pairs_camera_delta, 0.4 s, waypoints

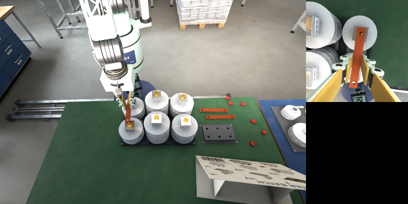R -128 18 786, 5 57 82, -100 3 5, 23. Base. Camera 852, -6 -57 -82

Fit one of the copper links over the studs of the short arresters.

position x=+1 y=+15 z=+20 grip=-23 | base forward=+0 left=+0 turn_left=+0.0
